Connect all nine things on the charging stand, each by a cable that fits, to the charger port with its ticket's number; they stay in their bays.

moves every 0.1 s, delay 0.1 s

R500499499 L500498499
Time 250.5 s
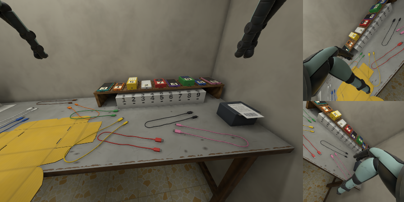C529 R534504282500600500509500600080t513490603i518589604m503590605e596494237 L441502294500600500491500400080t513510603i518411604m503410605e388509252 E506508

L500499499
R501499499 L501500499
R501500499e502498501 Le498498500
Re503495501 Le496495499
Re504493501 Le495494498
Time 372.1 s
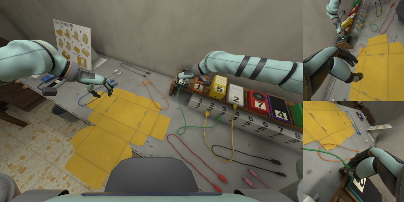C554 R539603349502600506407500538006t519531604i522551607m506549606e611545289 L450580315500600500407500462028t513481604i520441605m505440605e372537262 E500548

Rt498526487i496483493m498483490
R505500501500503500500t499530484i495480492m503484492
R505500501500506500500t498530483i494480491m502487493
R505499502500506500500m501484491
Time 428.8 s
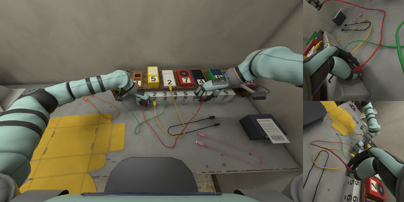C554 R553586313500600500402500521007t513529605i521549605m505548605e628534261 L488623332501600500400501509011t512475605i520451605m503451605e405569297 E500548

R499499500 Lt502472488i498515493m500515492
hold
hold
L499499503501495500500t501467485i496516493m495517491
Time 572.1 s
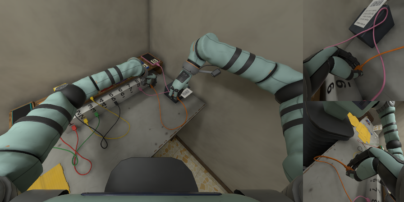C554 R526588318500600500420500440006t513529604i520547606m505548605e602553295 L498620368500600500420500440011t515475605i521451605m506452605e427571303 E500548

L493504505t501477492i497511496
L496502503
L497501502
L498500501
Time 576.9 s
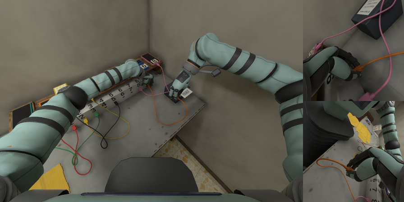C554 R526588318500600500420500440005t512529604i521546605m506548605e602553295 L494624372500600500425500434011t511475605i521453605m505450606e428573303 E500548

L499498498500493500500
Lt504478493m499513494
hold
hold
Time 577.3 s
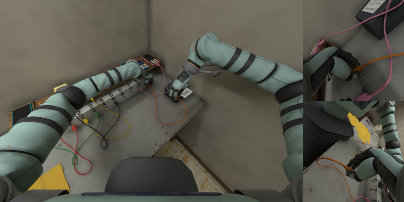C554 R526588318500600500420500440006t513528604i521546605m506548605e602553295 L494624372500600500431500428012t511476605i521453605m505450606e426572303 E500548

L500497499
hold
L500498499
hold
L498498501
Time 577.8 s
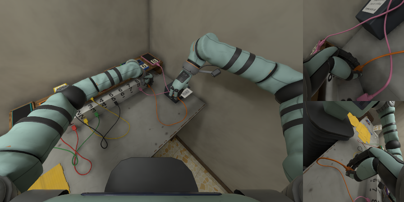C554 R526588318500600500420500440006t513528604i521546605m506548605e602553295 L494623372500600500430500428012t513476605i521453605m504451606e427572303 E500548

L497498502
L497498501t502476491m500511494
L497498499
hold
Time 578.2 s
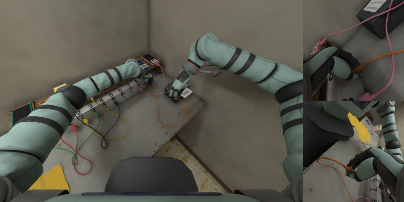C554 R526588318500600500420500440006t513528604i521546605m506548605e602553295 L493623373500600500430500428012t513476605i521453605m504451606e427572303 E500548

L497499499
hold
Lt501478492i497510496
hold
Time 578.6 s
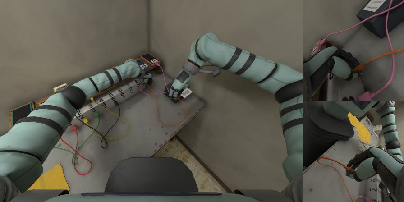C554 R526588318500600500420500440006t513528604i521546605m506548605e602553295 L493623373500600500430500428011t513475605i521452605m505450606e426572303 E500548

hold
L497498500t502473490i497513495m500514493
L495499500500501500500t502472489i497513494m499515492
L494499501
L494499502500501500500i497514494
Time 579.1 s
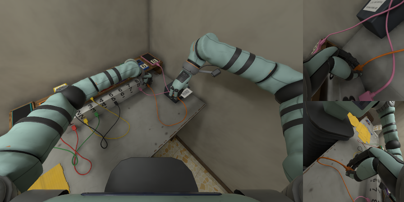C554 R526588318500600500420500440006t513528604i521546605m506548605e602553295 L492623373500600500430500429011t513475605i520452605m505450606e426572303 E500548

Lm504514493
hold
Rt505518493m499492496
Lt500474489i499516493m499516492
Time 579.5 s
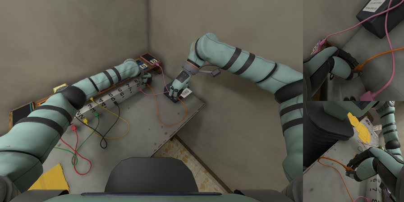C554 R526588318500600500420500440006t513528604i521546605m506548605e601553295 L492623373501600500429501430011t514474605i518451605m505450606e425572303 E500548

hold
L494500501501501501500t501465482i496520490m499520488
L492500501501503501500t502463480
L491499502500504500500t502462480m502520488
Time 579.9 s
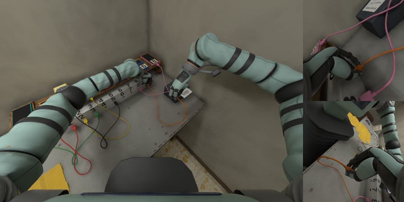C554 R526588318500600500420500440006t514528604i521546605m506547605e601553295 L491623373500600501427501431011t514474605i522452605m503450606e425572303 E500548

L491499503500503500500m499521487
L492500503500502501500
L493501504
L492500504
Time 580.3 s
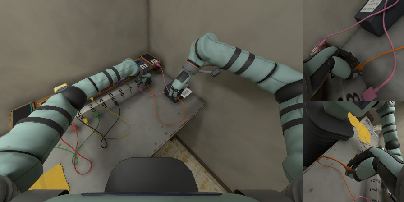C554 R526588319500600500420500440006t514528604i521546605m506547605e601553295 L491623374501600500424501435011t514474605i522452605m506450606e426573303 E500548

R497499500 L490500503
hold
L494500504t504461477i494519491m498521488
L495500504
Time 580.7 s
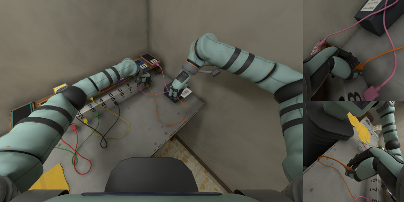C554 R525588319500600500420500440006t514528604i521546605m506547605e601553295 L490623375500600500424500435011t514474605i522451605m506449606e426572303 E500548

hold
hold
hold
hold
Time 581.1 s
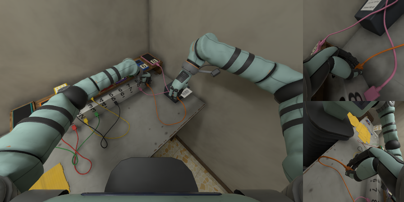C554 R526588319500600500420500440006t514528604i521546605m506547605e601553296 L490624375500600501424501435010t516473604i521450606m506450606e427573303 E500548

hold
L493500502499501500500t501463478i495521489
L492501501499502500500
L491500501500502500500
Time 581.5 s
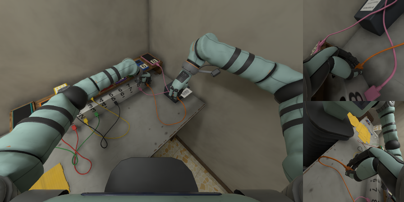C554 R526588319500600500420500440006t514528604i521546605m506547605e601553296 L490624375500600501423501437010t516472604i522450606m506450606e427573303 E500548

hold
L494499503499497500500
L496498505499494501500
L496499506500494501500
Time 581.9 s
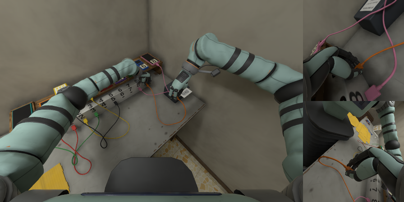C554 R526588319500600500420500440006t514528604i521546605m506547605e601553296 L490624376500600501424500435010t517473604i522450605m506450606e427573304 E500548

L496499507500496500500
Rt503518494m499494497 L494500505499499500500t502462478i494520491
L492500503499502500500
hold
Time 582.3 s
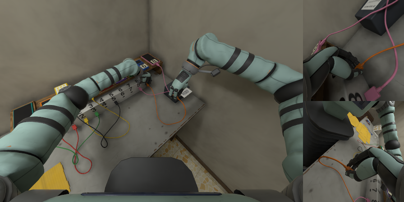C554 R526588319500600500420500440006t514528604i521546605m506547605e601553296 L490624376500600501424501435010t517473604i521450605m506450606e428573304 E500548

hold
hold
L495499501
L497499499
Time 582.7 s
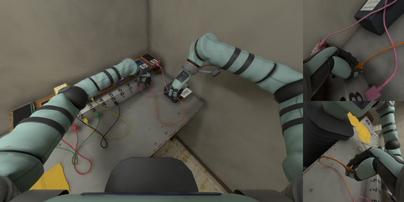C554 R526588319500600500420500440006t513528604i521546605m505547605e601553296 L490624376500600501423501436010t517473604i521450605m506450606e427573304 E500548

L498499498
L499498497
hold
hold
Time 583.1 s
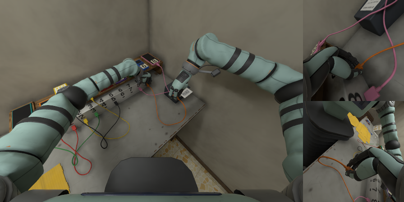C554 R526588318500600500420500440006t513528604i521546605m505547605e602553295 L491624374500600501424501435010t516473604i520450605m506450606e427572302 E500548

Lt502470486i497516493m498516492
Lt500489497i499506499m499506498
Lt501500500i500499500m502500500
Lt502501500i500498500m504499500
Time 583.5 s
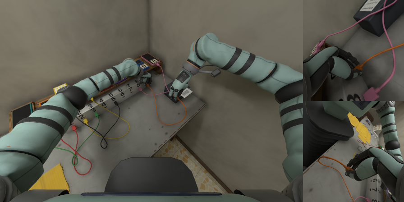C554 R526588318500600500420500440006t513528604i521546605m505547605e602553295 L491624374500600501423500436012t515474605i520449606m503449606e427573303 E500548

Rt503519493 Lt501501499i500498499m501498499
Lt500502499i500498499m500498499
Lt499505499i500495499m500495499
Lt498506500i499492500m500492499
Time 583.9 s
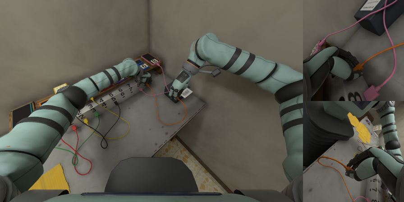C554 R526588318500600500420500440006t513528604i521546605m505548605e602553295 L491624374500600501424500435019t516477604i521446605m506446605e427572303 E500548

Li499494500m499492499
Lt498502501i500497501m499494500
Lm499496500
Li500501500
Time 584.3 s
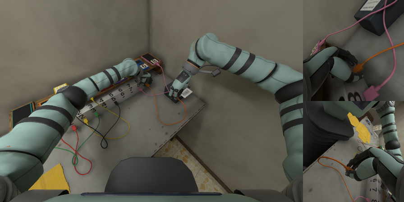C554 R526588318500600500420500440006t513528604i521546605m505548605e602553295 L491624374500600501424500435030t514481605i520440606m505438605e427572303 E500548

Lt499500500m500499500
hold
Lm500501501
hold
L500497498m499502500
R502498501500504500500 L503487493
R505498502500508500500 L506475488499499500500m500502500
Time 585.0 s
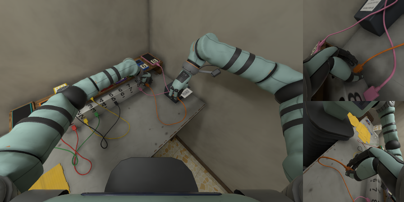C554 R526588318500600500419500441006t513528604i521546605m505548605e602553295 L491623374500600500424500435029t513481605i520441605m505439605e427572303 E500548

R507498502500511500500 L506464481499500500500e487481503
R507498503500514500500 L504457474
R507498503501516500500 L496456471499502500500
R508498504501516500500 L488458469499503499500
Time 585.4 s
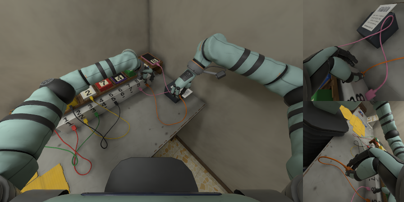C554 R529588320500600500410500457006t513528604i521546605m505548605e606553291 L493607365500600500424500435028t513481605i520441605m505440606e420565303 E500548

R508499504500515500500 L484460467499504499500
R507499504500515500500 L481463466499505500500
R507498504500515500500 L476471464499507500500
R508498504500515500500 L472478462499508500500
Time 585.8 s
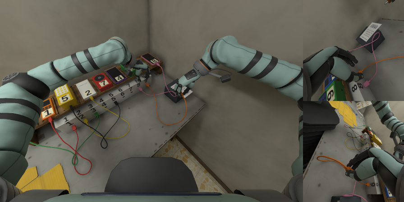C554 R533588323500600500401500483006t513528604i521546605m505548605e613551286 L484589348500600501419501442028t513481605i520441605m505440606e402554298 E500548

R508499504500516500500 L469483460499509500500
R507499503500516500500 L467486459498510500500
R507499503500515500500 L467487460498510500500
R508498504501514500500 L468488461499509500500
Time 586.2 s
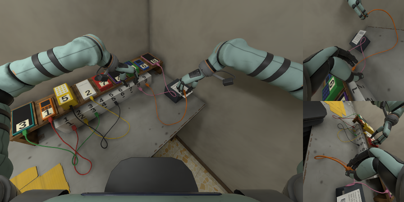C554 R537588325500600500400500505006t513528604i521546605m505548605e616550282 L473584333500600501412501452028t513481605i520441605m505440606e390551289 E500548

R507498503501513500500 L473490466499508501500
R505499502500510500500 L480492474498507501500
R504499501500505500500 L489495486
R501499500
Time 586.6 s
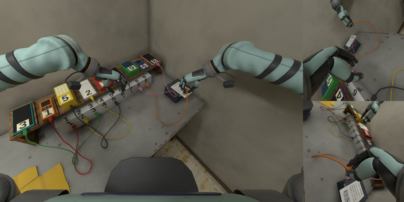C554 R539588327500600500402500522006t513528604i521546605m505548605e619548279 L462580320500600500408500462028t513481605i520441605m505440606e378546276 E500548

hold
hold
B500500501
B500501509
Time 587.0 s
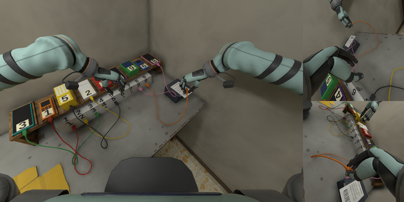C554 R539588327500600500402500522006t513528604i521546605m505548605e619548278 L462580320500600499408499462028t513481605i520441605m505440606e378546275 E500548

B499504523
B498507538
B497509551
B497510561
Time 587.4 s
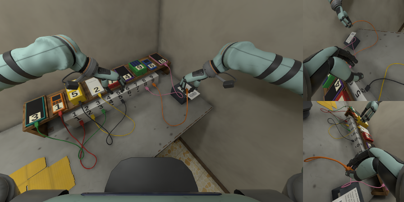C554 R539588327500600500402499522006t513528604i521546605m505548605e620548276 L462580320499600499408499462028t513481605i520441605m505440606e379546278 E500548

B496511566
B496511566
B497510562
B497509555
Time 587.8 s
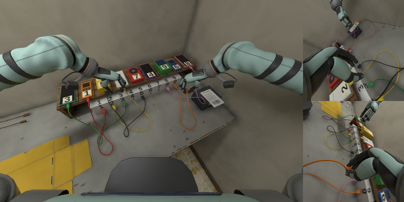C554 R539588327500600500402500522006t513528604i521546605m505548605e622548276 L462580320500600499408500462028t513481605i520441605m505440606e381546278 E500548

B497508544
B499505529
B500502514
B501498511
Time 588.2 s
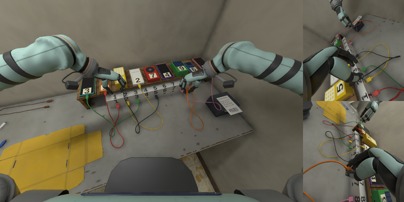C554 R540587327500600500402500522006t513528604i521546605m505548605e621548278 L462580320500600499408500462028t513481605i520441605m505440606e380546276 E500548

B504494524
B508490541
L500499500 B511487553
B512487558
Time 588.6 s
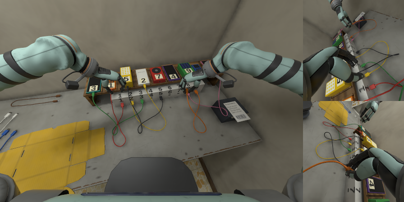C554 R539588327500600500402500522006t513528604i521546605m505548605e620548276 L462580320500600500408499462028t513481605i520441605m505440606e379546278 E500548

B511487556
B509489547
B506492533
B503497515
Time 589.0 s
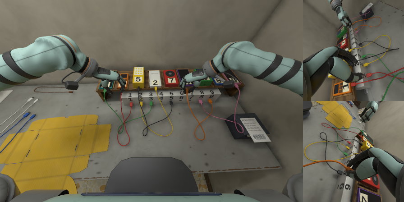C554 R539588326500600500402500522006t513528604i521546605m505548605e619548276 L462580320500600499408499462028t513481605i520441605m505440606e378546276 E500548

hold
hold
hold
hold
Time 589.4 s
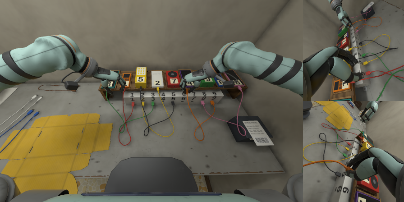C554 R539588327500600500402500522006t513528604i521546605m505548605e620548279 L462580320500600499408500462028t513481605i520441605m505440606e378546276 E500548

hold
hold
hold
Rt503519492
hold
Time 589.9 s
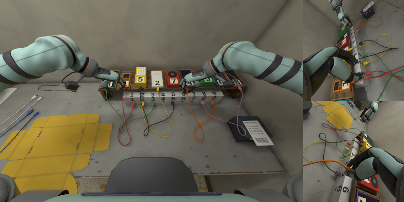C554 R539588327500600500402500522006t513528604i521546605m505548605e619548279 L462580320500600499408499462028t513481605i520441605m505440606e378546275 E500548

R501499499
R512499499500498500500
R525500500500495500500
R538500499500492500500
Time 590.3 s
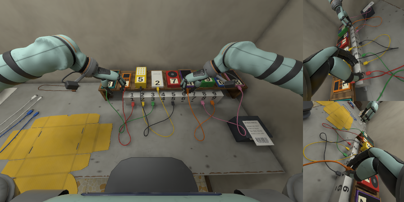C554 R543588327500600500402500520005t513529604i521546605m505548605e622548275 L462580320500600499408499462028t513481605i520441605m505440606e378546275 E500548

R547500498500489500500
R550501498500489500500
R550503499500489500500
R543504499500491499500
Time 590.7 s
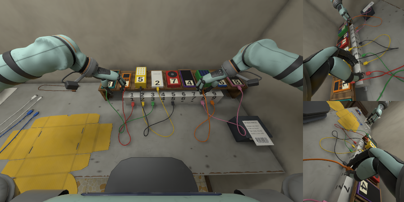C554 R563589327499600501400499504005t513529604i521546605m505548605e627547267 L462580320500600499408499462028t513481605i520441605m505440606e378546275 E500548

R532505499500495499500
R518503499499498499500
hold
hold
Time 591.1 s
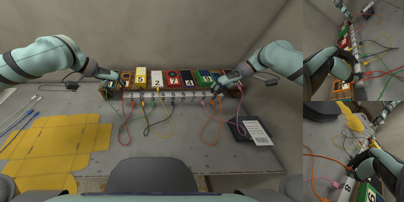C554 R575591327499600500400499497005t513529604i521546605m505548605e628547264 L462580320500600499408499462028t513481605i520441605m505440606e378546275 E500548

hold
hold
R501503505
R502508512
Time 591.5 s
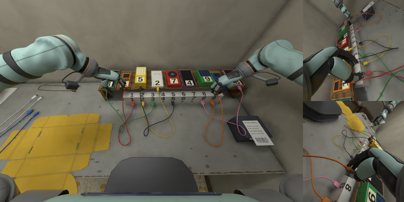C554 R575591328500600500400500497005t513529604i521546605m505548605e627548265 L462580320500600499408499462028t513481605i520441605m505440606e378546275 E500548

R502512519500501500500
R502514522
R501513520501501499500
R501510517
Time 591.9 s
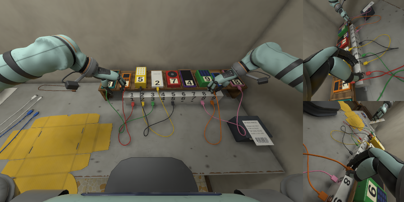C554 R576596335499600499400499498005t513529604i521546605m505548605e624552271 L462580320500600499408499462028t513481605i520441605m505440606e378546275 E500548

R501507512501501500500
R500504508
R499503505
R499502503
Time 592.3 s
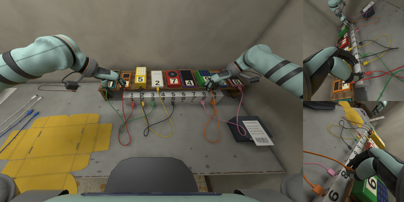C554 R577601341499600500400499499005t513529604i521546605m505548605e621556275 L462580320500600499408499462028t513481605i520441605m505440606e378546275 E500548

R500500501
hold
hold
R500498499
R500498500
